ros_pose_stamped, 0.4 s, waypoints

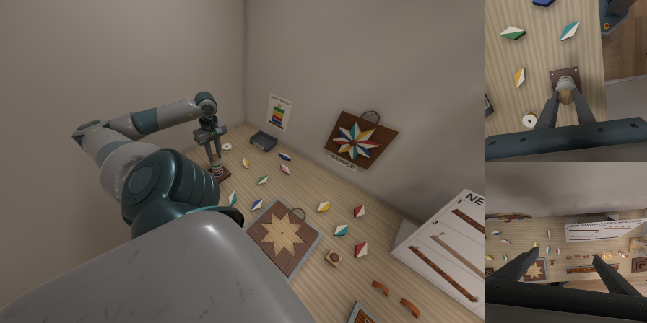R 723 -39 527, 0 0 -100, 0 -100 0, 128. L 250 594 129, 0 0 -100, -98 -20 0, 32. Base. Head 60 46. Camera 94 72 658, 35 60 -72, 86 -50 0
right_pose: {position: {x: 0.7228, y: -0.0391, z: 0.5273}, orientation: {x: 1.000, y: 0.000, z: -0.001, w: 0.001}}
right_gripper: {position: 0.1280}
left_pose: {position: {x: 0.2505, y: 0.5941, z: 0.1290}, orientation: {x: 0.774, y: -0.633, z: 0.000, w: 0.001}}
left_gripper: {position: 0.0325}
base: {forward: 0.0000, left: 0.0000, turn_left: 0.000}
head: {pan: 1.042, tilt: 0.808}

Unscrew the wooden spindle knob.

right_pose: {position: {x: 0.7229, y: -0.0390, z: 0.5272}, orientation: {x: 1.000, y: 0.000, z: -0.001, w: 0.001}}
left_pose: {position: {x: 0.2510, y: 0.5943, z: 0.1287}, orientation: {x: 0.974, y: -0.226, z: -0.001, w: 0.001}}
left_gripper: {position: 0.0004}
head: {pan: 1.039, tilt: 0.806}
